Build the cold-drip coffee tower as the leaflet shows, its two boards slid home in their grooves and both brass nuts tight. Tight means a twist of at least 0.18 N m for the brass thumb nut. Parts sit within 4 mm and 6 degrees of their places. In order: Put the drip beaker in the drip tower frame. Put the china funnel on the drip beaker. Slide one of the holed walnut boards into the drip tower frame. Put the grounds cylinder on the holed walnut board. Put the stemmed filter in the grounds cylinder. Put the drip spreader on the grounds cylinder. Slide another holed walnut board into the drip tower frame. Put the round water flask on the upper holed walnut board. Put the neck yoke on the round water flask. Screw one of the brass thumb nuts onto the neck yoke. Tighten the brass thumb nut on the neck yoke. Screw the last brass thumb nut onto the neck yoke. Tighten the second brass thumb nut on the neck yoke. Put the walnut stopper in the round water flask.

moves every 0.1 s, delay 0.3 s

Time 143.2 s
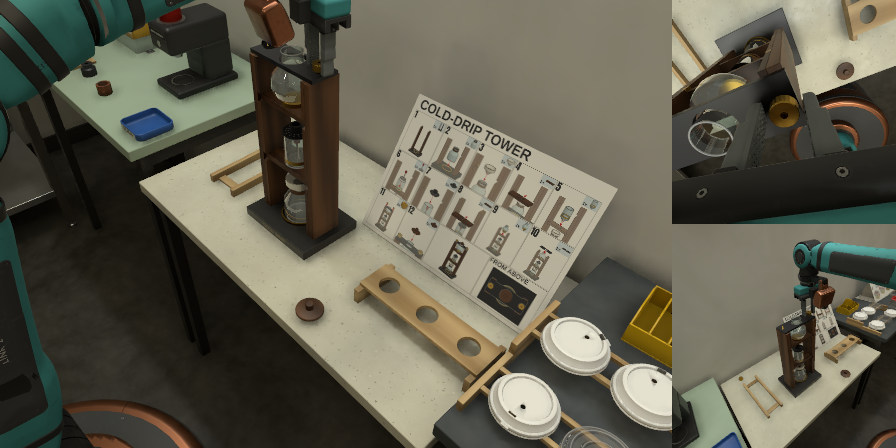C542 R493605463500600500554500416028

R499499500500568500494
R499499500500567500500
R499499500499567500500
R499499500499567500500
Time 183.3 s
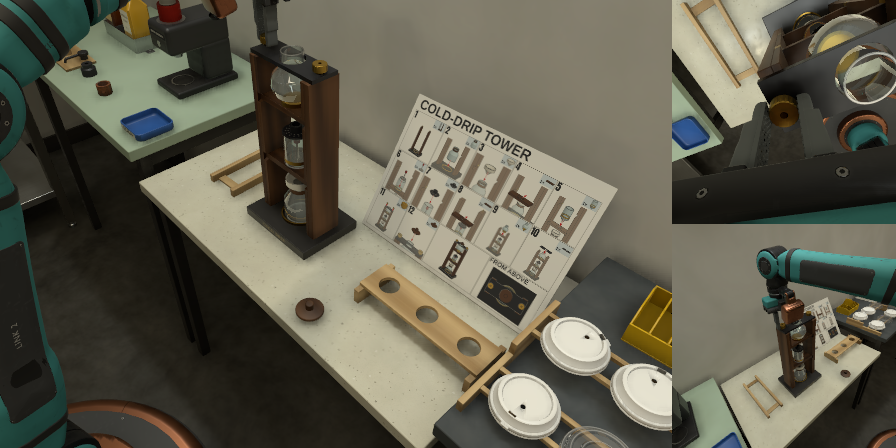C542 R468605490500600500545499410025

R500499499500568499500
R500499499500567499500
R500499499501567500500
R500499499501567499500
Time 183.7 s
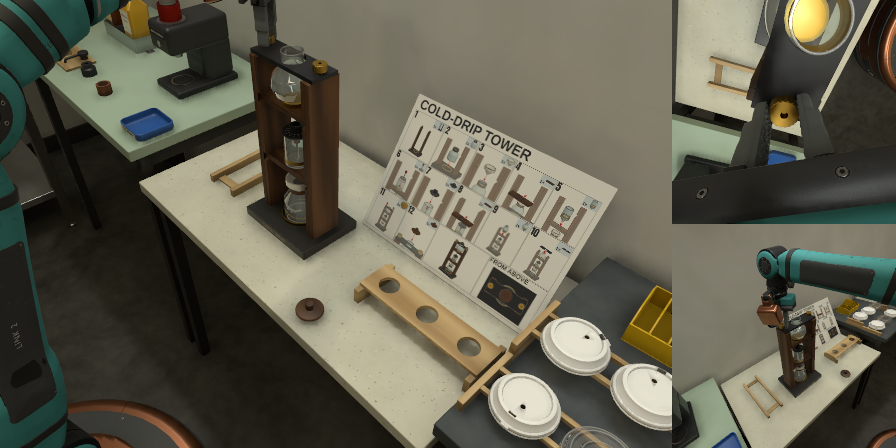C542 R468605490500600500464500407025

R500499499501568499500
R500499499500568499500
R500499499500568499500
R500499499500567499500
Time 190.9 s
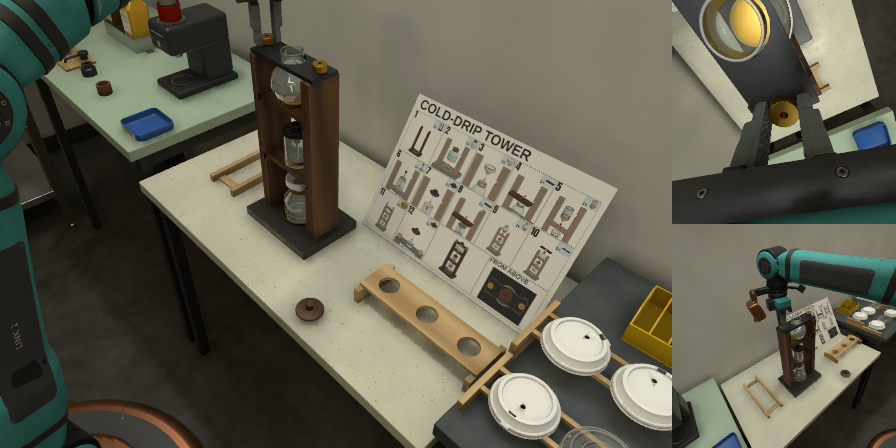C542 R468605489500600499407499463025

R500499500500567499500
R500499500500567499500
R500499499500568498500
R500499499500568498500
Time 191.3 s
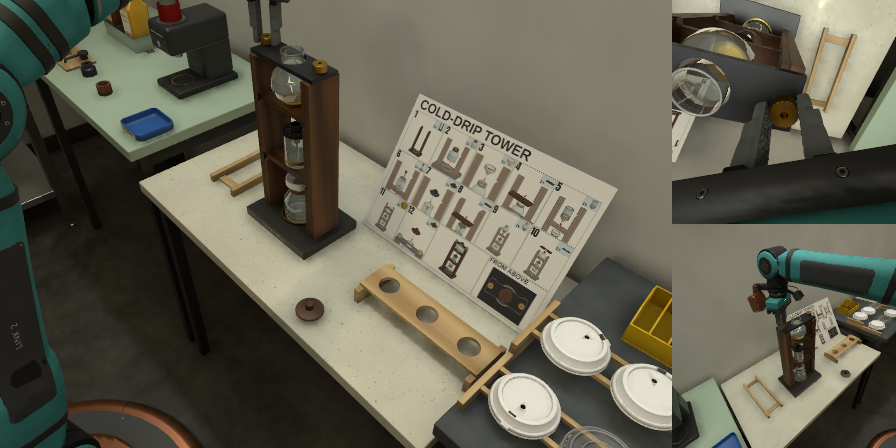C542 R468605489499600500410499544025

R500499499500567499500
R500499499500567499500
R500499499500567500500
R500500499500568500500
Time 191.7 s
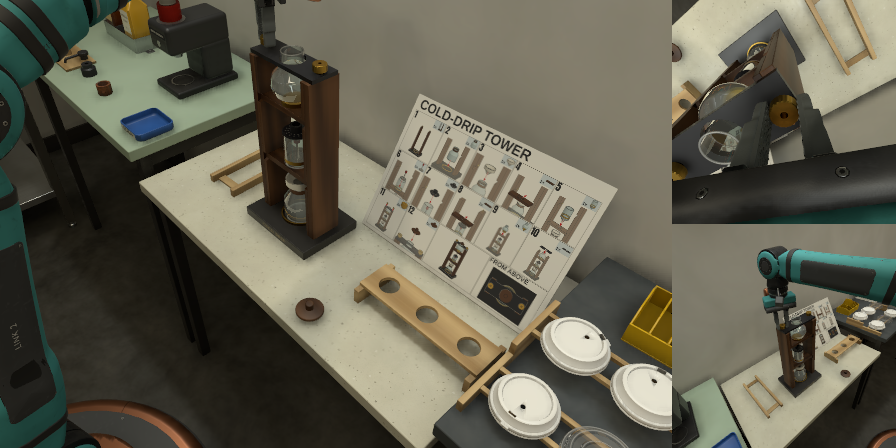C542 R468605490500600500472500596025

R500500499500568500500
R500500499500567500500
R500500499500567500500
R500499499500567500500
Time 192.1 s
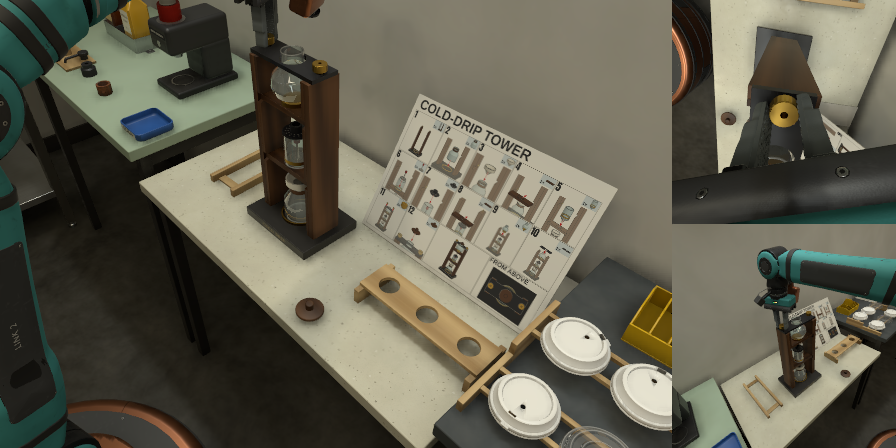C542 R468605490500600500552500586025

R500500499500567500500
R500500499500564500500
R500499499500545500500
hold
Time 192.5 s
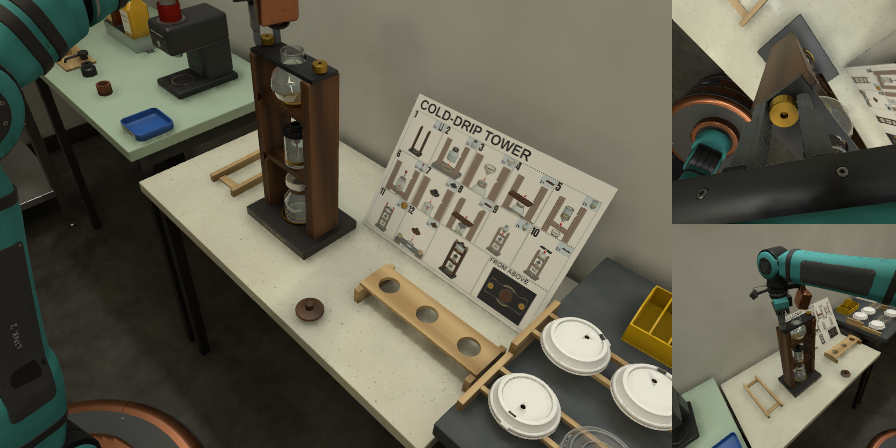C542 R468605490500600500598500520025

hold
hold
hold
R499499499500478500510
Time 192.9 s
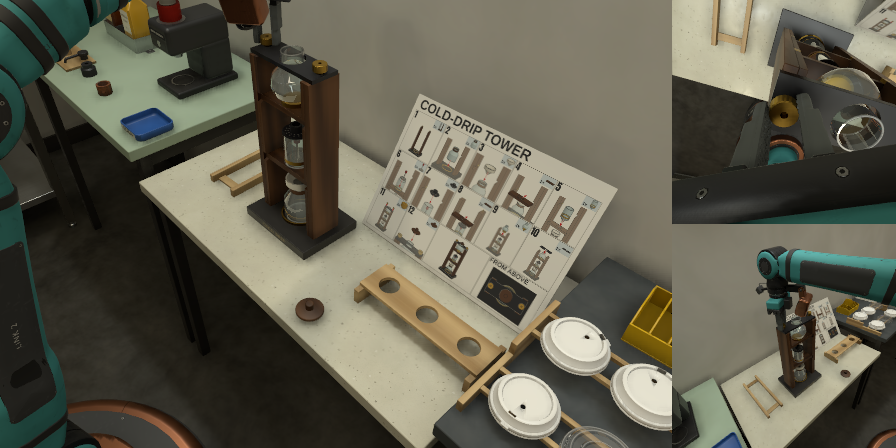C542 R468605490500600500596500471025

R499499499500456500500
R499499499500440500500
R500499499500436500500
R500499499500436500500
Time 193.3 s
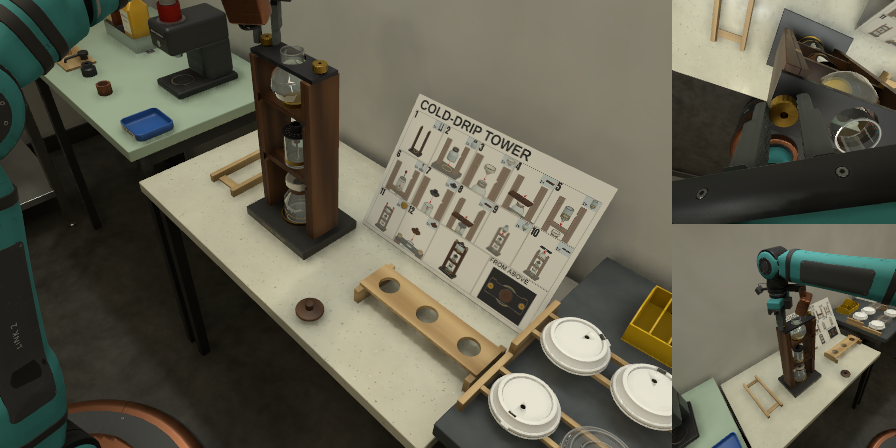C542 R468605490500600500599500484034

R500499499500435500500
R499499499500435499500
R499499499500435499500
R499499499500436500500
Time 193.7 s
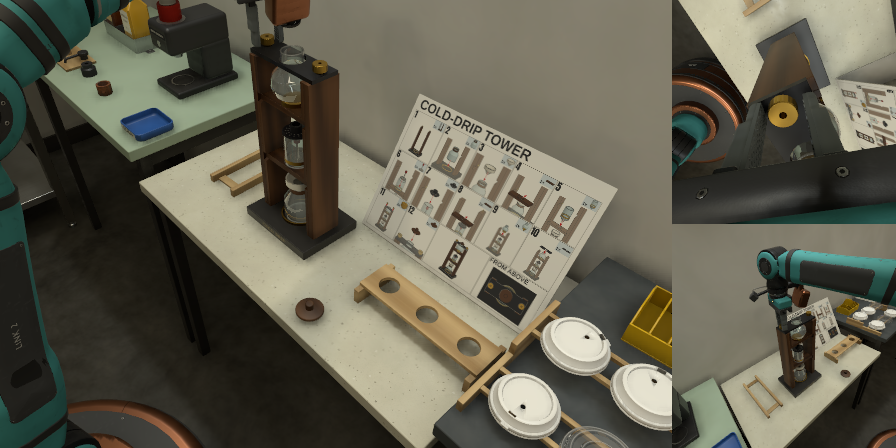C542 R468606490500600500582500558035

R499499499500436500500
R500499499500436500500
R499498499500435500500
R499498499500435500500
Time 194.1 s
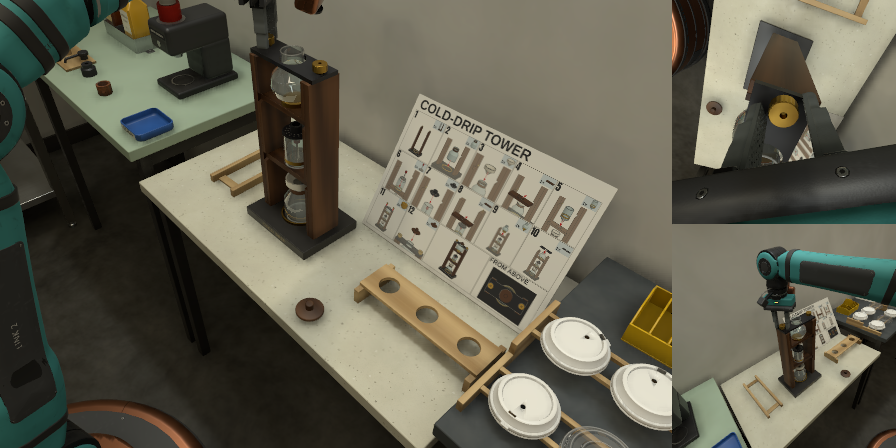C542 R468606490500600499516500599035

R499499499500436500500
R500499499500436500500
R500499498500436501500
R500498499500435501500
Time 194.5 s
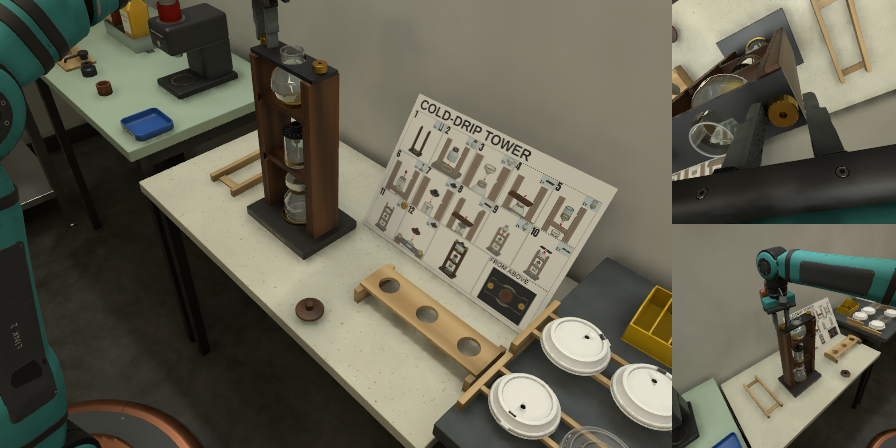C542 R468606490500600499440501580035

R499499499500435501500
R499499499500435500500
R499499499500436500500
R500498499500436500500
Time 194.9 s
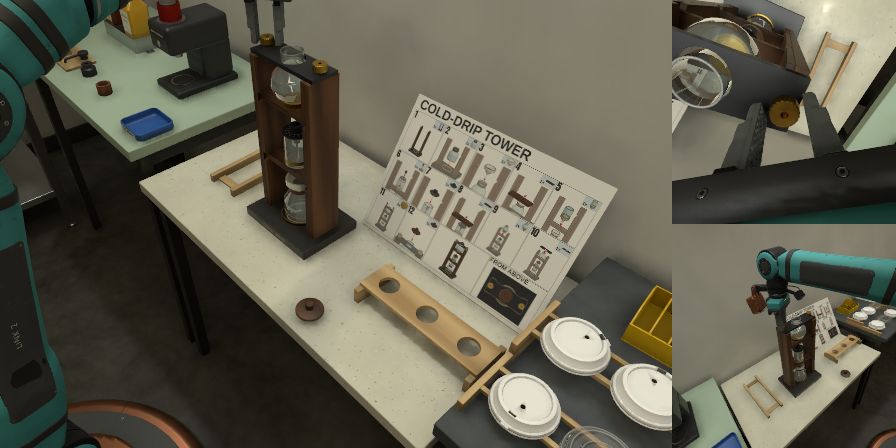C542 R468606490500600500401500514035

R500498499500436501500
R500499499500436501500
R499499499500439500500
R499499499500457500500
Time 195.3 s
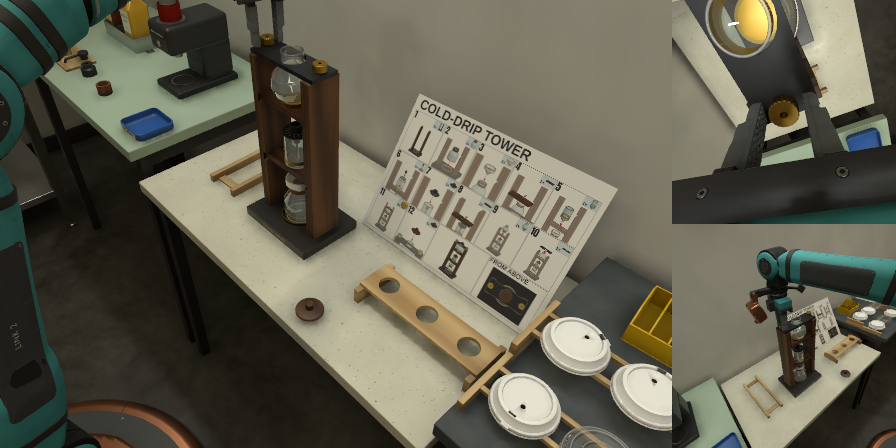C542 R468606490501600500421500439035

hold
hold
hold
hold
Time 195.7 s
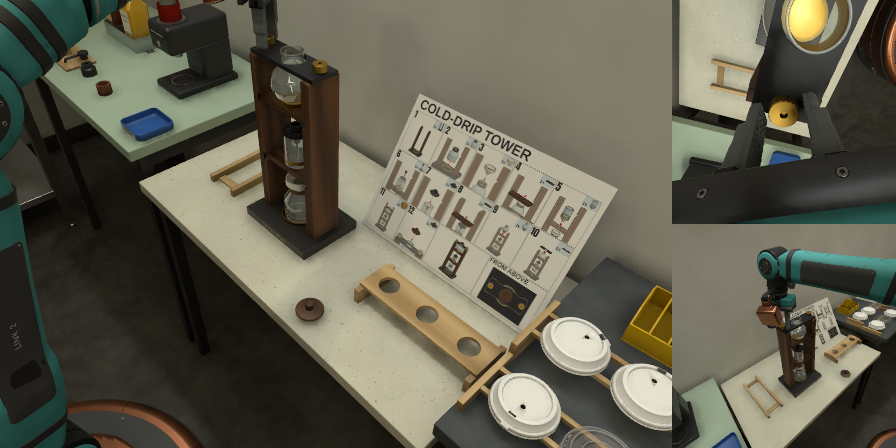C542 R468606489500600500474500403035

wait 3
R499499499
hold
hold
R499499499500523500485
R499499499500546500500
R499499499500562500500
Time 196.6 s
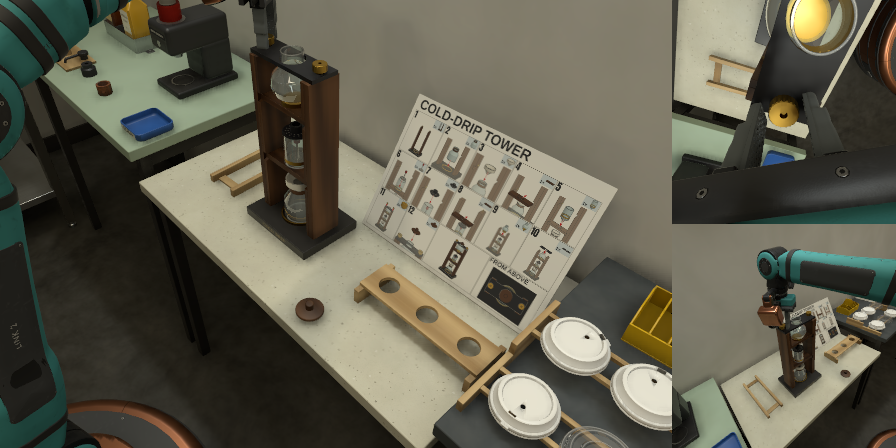C542 R468606490500600500476500403035

R499499499500567499500
R499499499500568499494
R499499499500568499500
R499499499501567499500
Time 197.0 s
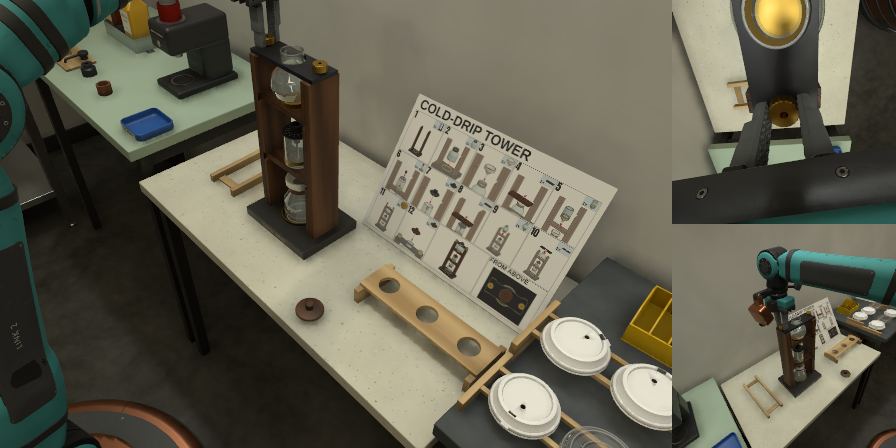C542 R468606490500600500430500429025

R499499499501567499500
R499499499501567499500
R499499499500568500500
R499499499500568500500
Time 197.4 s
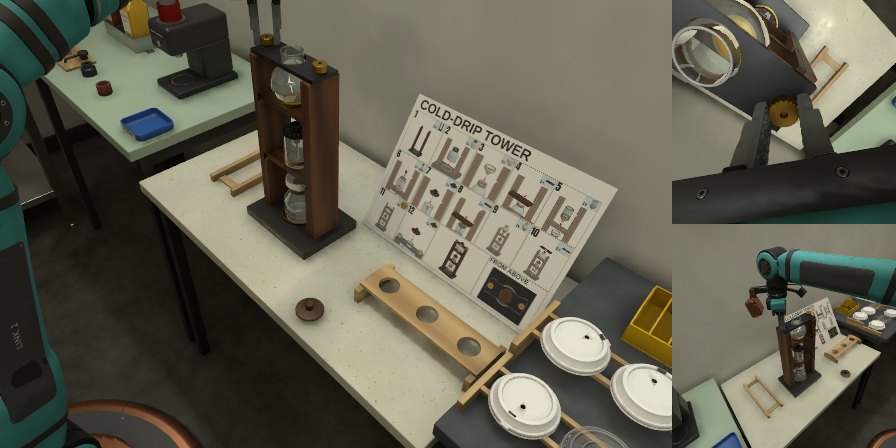C542 R468606490500600500400500504025

R499499499500568500500
R499499499500567499500
R499499499500567499500
R499498499500567499500
